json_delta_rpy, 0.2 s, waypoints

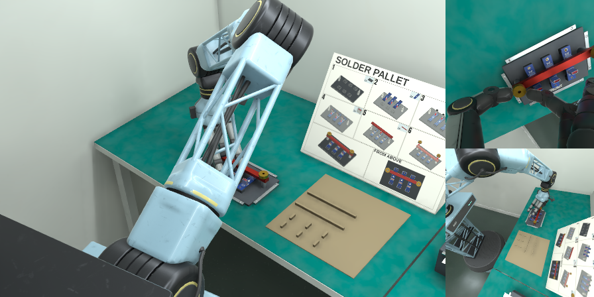R 737 300 51, -9 -9 -99, -66 -74 12, 23, tips 0 -25 157, 30 124 157, 0 22 160, -30 123 159. Camera -319 -404 1022, 67 43 -61, 50 -86 -6

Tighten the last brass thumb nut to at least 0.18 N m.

{"arm": {"position": {"x": 0.0, "y": -0.2, "z": 0.1}, "rotation": {"roll": 0.0, "pitch": 0.0, "yaw": -0.2}, "grip": 0.10, "thumb": {"thumb_x": 0.0, "thumb_y": 5.0, "thumb_z": 1.0}, "index": {"index_x": 0.0, "index_y": 0.3, "index_z": -0.2}, "middle": {"middle_x": 0.0, "middle_y": -5.0, "middle_z": 0.0}, "ring": {"ring_x": 0.0, "ring_y": 2.5, "ring_z": -2.4}}}
